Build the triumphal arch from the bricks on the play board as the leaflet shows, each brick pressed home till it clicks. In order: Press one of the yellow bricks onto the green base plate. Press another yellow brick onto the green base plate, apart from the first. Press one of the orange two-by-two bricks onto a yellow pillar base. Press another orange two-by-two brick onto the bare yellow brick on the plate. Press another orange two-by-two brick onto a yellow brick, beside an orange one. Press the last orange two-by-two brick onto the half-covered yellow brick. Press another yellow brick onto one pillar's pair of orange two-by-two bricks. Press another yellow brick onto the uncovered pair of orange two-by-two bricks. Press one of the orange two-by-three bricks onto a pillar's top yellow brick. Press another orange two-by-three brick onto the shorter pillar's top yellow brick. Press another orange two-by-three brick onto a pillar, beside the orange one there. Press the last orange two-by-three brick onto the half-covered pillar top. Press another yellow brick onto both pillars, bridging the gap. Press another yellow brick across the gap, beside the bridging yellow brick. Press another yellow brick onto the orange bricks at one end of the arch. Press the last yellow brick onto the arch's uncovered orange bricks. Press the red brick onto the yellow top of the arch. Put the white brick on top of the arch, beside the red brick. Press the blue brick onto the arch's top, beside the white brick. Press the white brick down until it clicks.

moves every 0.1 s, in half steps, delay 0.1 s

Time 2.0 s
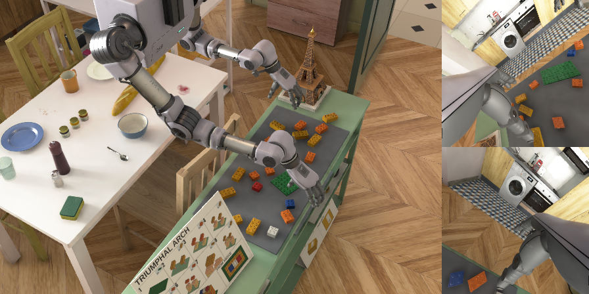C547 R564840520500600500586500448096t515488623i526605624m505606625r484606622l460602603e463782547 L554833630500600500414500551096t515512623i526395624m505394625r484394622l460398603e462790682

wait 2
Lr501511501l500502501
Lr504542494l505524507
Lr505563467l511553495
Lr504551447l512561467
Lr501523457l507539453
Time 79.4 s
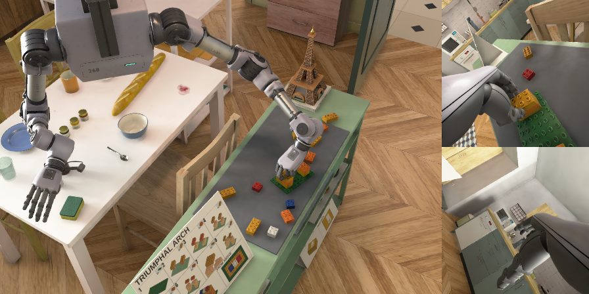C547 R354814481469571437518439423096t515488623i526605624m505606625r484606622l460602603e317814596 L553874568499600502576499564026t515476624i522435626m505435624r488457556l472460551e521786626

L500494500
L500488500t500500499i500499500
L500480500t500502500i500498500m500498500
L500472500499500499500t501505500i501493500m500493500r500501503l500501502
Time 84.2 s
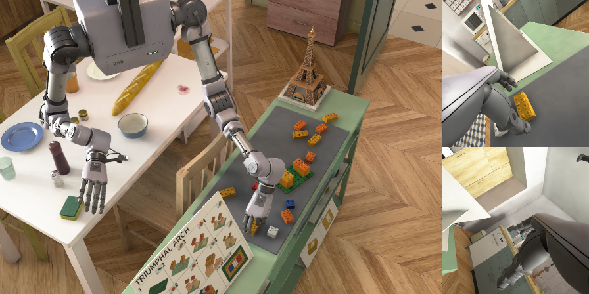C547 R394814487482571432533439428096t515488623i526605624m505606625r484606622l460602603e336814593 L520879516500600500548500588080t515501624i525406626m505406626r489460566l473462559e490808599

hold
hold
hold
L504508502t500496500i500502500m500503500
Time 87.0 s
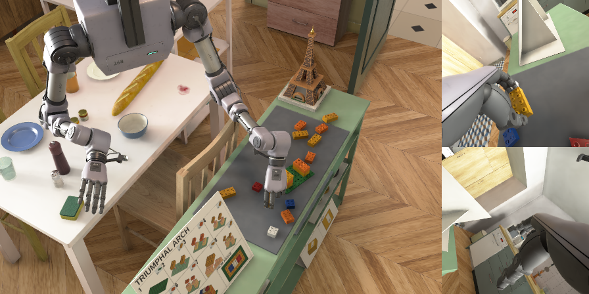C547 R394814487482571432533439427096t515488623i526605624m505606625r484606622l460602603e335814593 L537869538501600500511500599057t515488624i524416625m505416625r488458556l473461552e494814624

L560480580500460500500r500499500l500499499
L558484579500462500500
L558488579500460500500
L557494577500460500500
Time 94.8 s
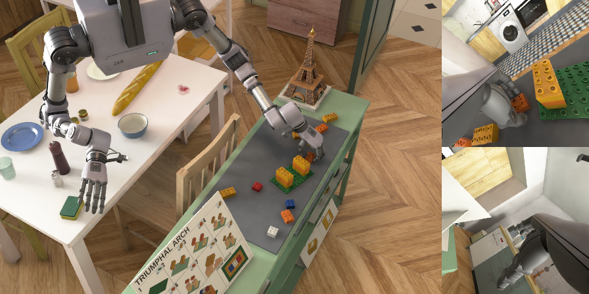C547 R394814487482571432533439428096t515488623i526605624m505606625r484606622l460602603e336814593 L583884600501600500410501544042t515484624i523428625m505426625r489460566l473463559e507804664

Lt500495500i500505500m500504500
Lt500495500i500505500m500504500
Lt500495500i500505500m500504500
Lt500495500i500505500m500504500
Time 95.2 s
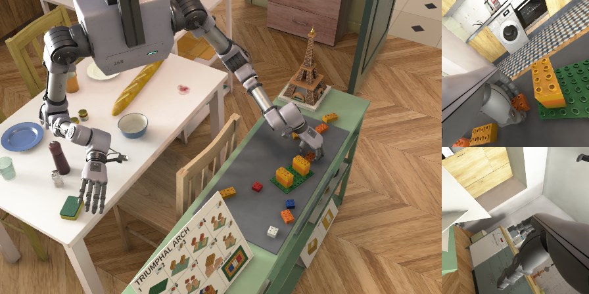C547 R394814487482571432533439428096t515488623i526605624m505606625r484606622l460602603e336814593 L583885600501600500410501544031t515479625i522434625m505431625r489460566l473463559e506805663

Lt500500499i500499500m500504501
Lt500501500i500499500m500504501
L500498500t501489498i499506499m500503499
L500494500t502471492i499515496m500510495r500500498l500499498
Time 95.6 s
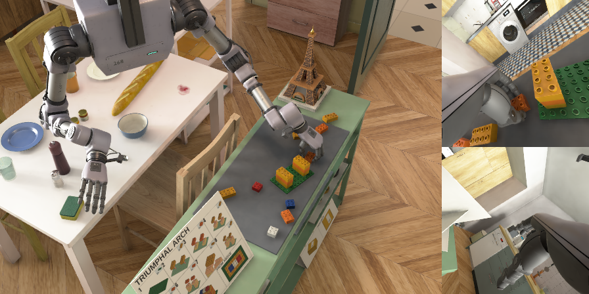C547 R394814487482571432533439428096t515488623i526605624m505606625r484606622l460602603e336814593 L583885600501600500410501544030t515479624i522434626m505434626r489460566l473463559e506805663

L500478500t504457483i498522492m500517491r500500497l500500497
L499460498t505456480i498524490m500520490
L493444490500502503500t506456480i498525490m500521490r500500497l500500498
L486436480500506503500r500500497l500500498
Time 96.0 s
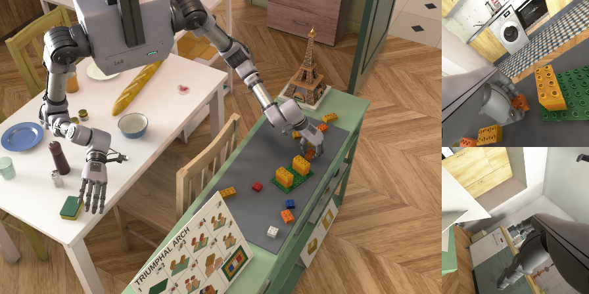C547 R394814487482571432533439428096t515488623i526605624m505606625r484606622l460602603e336814593 L582879600501600500410501544025t514475624i522435626m505434625r489460563l473463557e508802666

L474434467500512500500l500500498
L464440457500516500500r500500497l500500498
L457450447500520500500
L457466443500520500500r500499497l500499498
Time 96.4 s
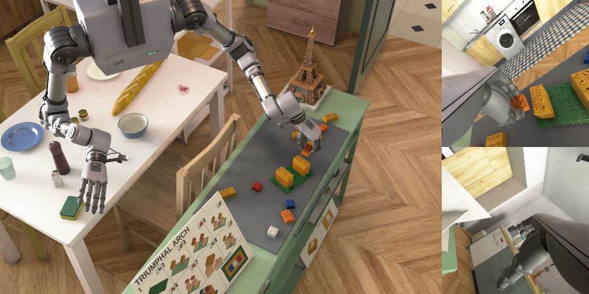C547 R394814487482571432533439428096t515488623i526605624m505606625r484606622l460602603e336814593 L575864591500600500416500554025t514475624i522435626m505434625r489460559l473462554e511798672

L453480438500522500500
L452490436500522503500
L451500439500522503500t507456480r500499499l500499498
L453506440500520500500
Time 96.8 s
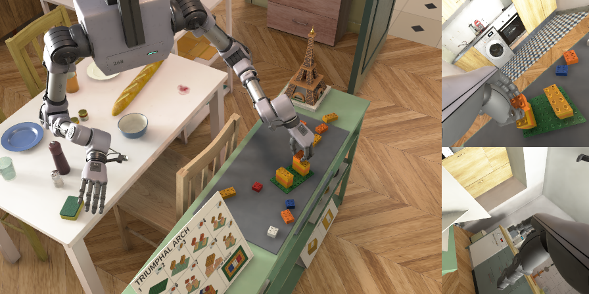C547 R394814487482571432533439428096t515488623i526605624m505606625r484606622l460602603e336814593 L566861579500600500424500565025t514475624i522435626m505434625r488459557l473462553e507803667

L457512447500518500500
L465516454500516500500r500499499l500499499
L476516466500512500500
L481514477498508501500
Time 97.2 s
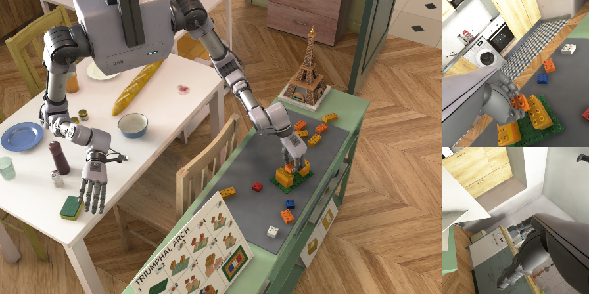C547 R394814487482571432533439428096t515488623i526605624m505606625r484606622l460602603e336814593 L558864568500600500433500574025t514475624i522435626m505434625r488458556l472460551e499810657

L492512489498504501500
L498510497500502500500
hold
Lt508456480
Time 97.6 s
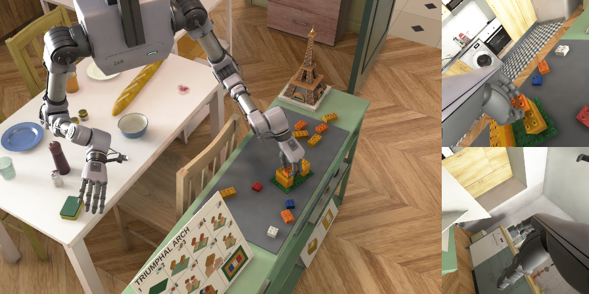C547 R394814487482571432533439428096t515488623i526605624m505606625r484606622l460602603e336814593 L556866566500600500435500576025t514475624i522435626m505434625r488457556l472460550e497812653

L501500502
hold
hold
hold
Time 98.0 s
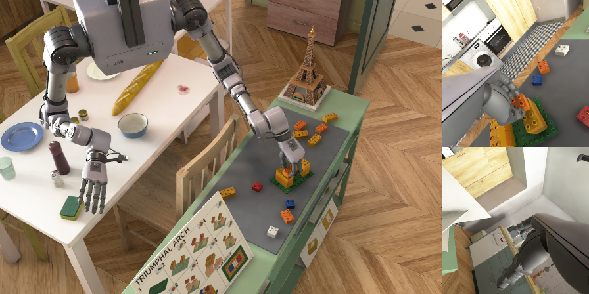C547 R394814487482571432533439428096t515488623i526605624m505606625r484606622l460602603e336814593 L556866566500600500435500576025t515475624i522435626m505435625r488457556l472460550e497812653

L500504503494496502500
L500508503491492504500
L500508503495492503500
L500504500498496501500
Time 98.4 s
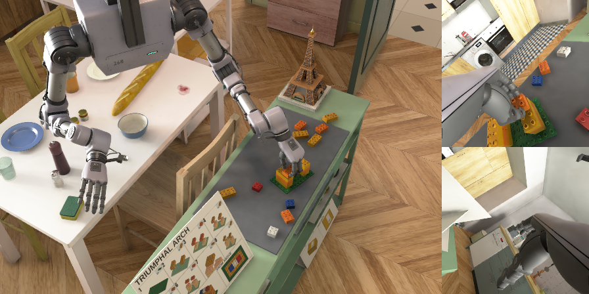C547 R394814487482571432533439428096t515488623i526605624m505606625r484606622l460602603e336814593 L556867567498600496433502574025t515475624i522435626m505435625r488457556l472460550e497812655

L503502500
L502504503
L500504503
L495502503
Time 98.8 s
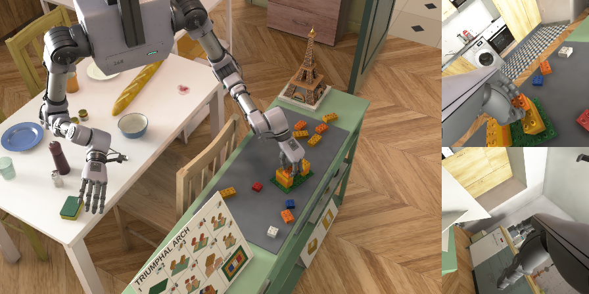C547 R394814487482571432533439428096t515488623i526605624m505606625r484606622l460602603e336814593 L557868567498600495432502573025t516475624i522435626m505435625r488457556l472460550e497812655

L496502501
L498502497
L501502494
L502502496
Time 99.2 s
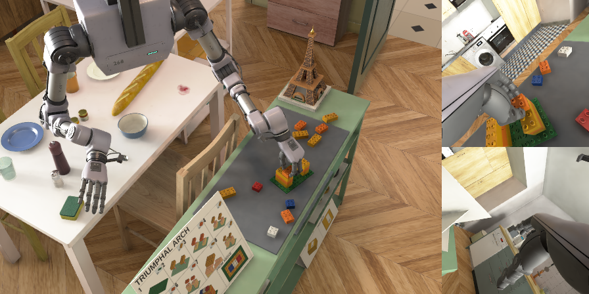C547 R394814487482571432533439428096t515488623i526605624m505606625r484606622l460602603e336814593 L556868567498600496432502573025t515475624i522436626m505435625r488457556l472460550e496812655

L503502500
L502504503
L500506503500500500500
L497510502501500502500
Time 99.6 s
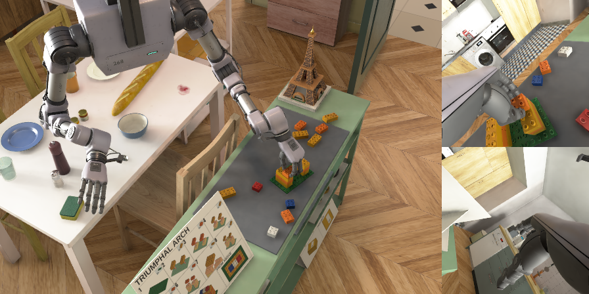C547 R394814487482571432533439428096t515488623i526605624m505606625r484606622l460602603e336814593 L556868567498600496432502573025t515475624i522436626m505435625r488457556l472460550e497812655

L495518503
L493526507502498503500
L491528509
L491532511t505456479
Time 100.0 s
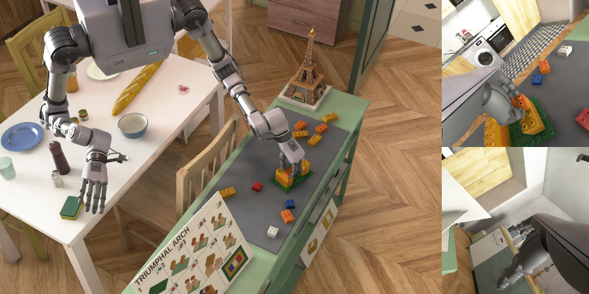C547 R394814487482571432532439428096t515488623i526605624m505606625r484606622l460602603e336814593 L556869567497600496432501573025t515476624i522436626m505435625r488457556l472460550e496812654

L491532511
L491532511
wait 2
L495516506501500502500t502476493i499512496m500510496
L498502501500500500500t500500501i500501500m500501500
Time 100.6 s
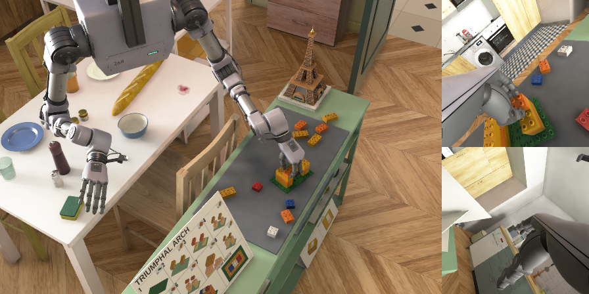C547 R394814487482571432532439428096t515488623i526605624m505606625r484606622l460602603e336814593 L556869567497600495432502573025t515476624i522436625m505436624r488457556l472460550e496812654

L500500500t500501500i500499500m500499500
L500498500
L500494500t500500499i500499500
L500488500m500499500
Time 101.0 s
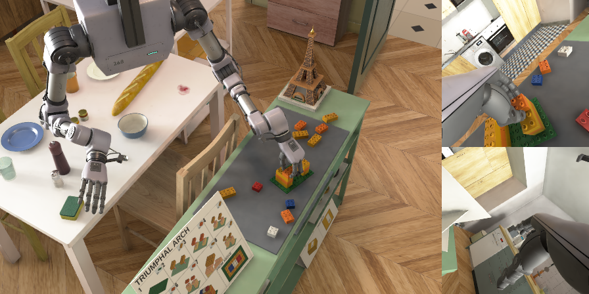C547 R394814487482571432533439428096t515488623i526605624m505606625r484606622l460602603e336814593 L556869567497600495432501573030t515479625i522434626m505434625r488457556l472460550e496812654

L500482500t500503500i500495500m500496500r500500501
L500478497t500505500i501491500m500490501r500502505l500501504
L500478486500504500500t500507500i501489500m500488501r500501505l501503505
L497478472500508500500t500508500i501489500m500488501r500501505l501502506
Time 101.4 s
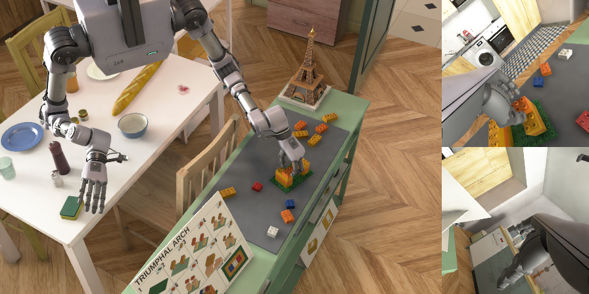C547 R394814487482571432533439428096t515488623i526605624m505606625r484606622l460602603e336814593 L556865566497600495432502573040t515482624i523428626m505427625r488459558l472461552e497811655

L495486452502512499500t500508500i501489500m500489500r500501506l500501505
L494498433503518498500t500507500i501491500m500491500l500500504
L492512417503522498500m500496500
L492524413500522497500
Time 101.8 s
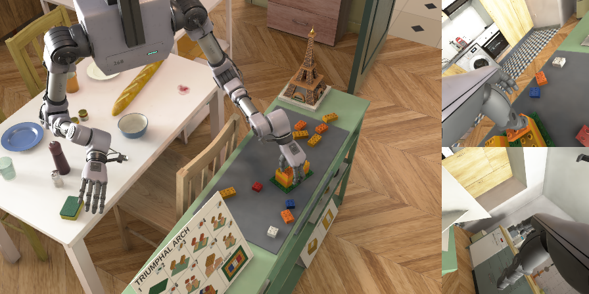C547 R394814487482571432533439428096t515488623i526605624m505606625r484606622l460602603e336814593 L556863555498600497440501580062t515491624i524415626m505414626r489460565l473462559e497813646

L491536411500522497500r500500501
L490542414503522498500
L491544418503522498500
L493544431502518499500
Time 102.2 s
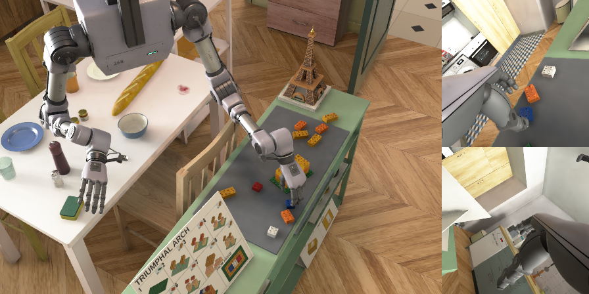C547 R394814487482571432533439428096t515488623i526605624m505606625r484606622l460602603e336814593 L553872534499600499456500590064t515493624i524414626m505414626r489460566l473462559e495813620

L496544449500514497500
L497536468500508497500
L497524485
L499514496
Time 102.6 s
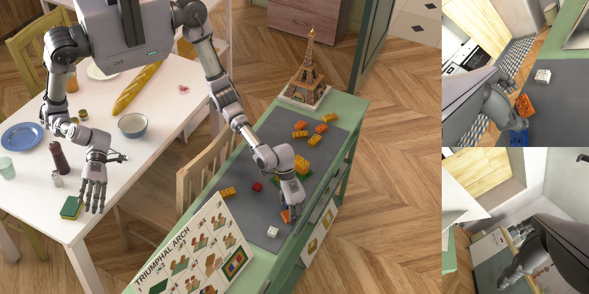C547 R394814487482571432533439428096t515488623i526605624m505606625r484606622l460602603e336814593 L553879527500600500462500593064t515493624i524414626m505414626r489460566l473462559e495811610

L502506499500500500500
hold
L501500502
hold
